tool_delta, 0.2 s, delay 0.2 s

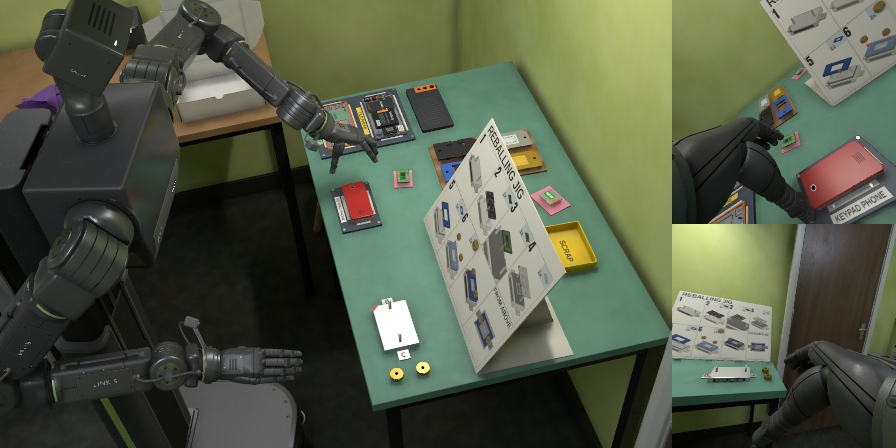R -245 1292 881, 56 69 46, 83 -43 -36, 81, tips 13 -10 103, 18 89 104, 3 90 105, -11 90 102, -24 88 86. L -95 1300 1394, 5 100 -7, -96 3 -27, 81, tips 13 10 103, 18 -89 104, 3 -90 105, -11 -90 102, -24 -88 86. Base. Camera 1404, -8 73 68, 99 10 0

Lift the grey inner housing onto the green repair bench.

R500500500 L492499524496492505500 B500500500
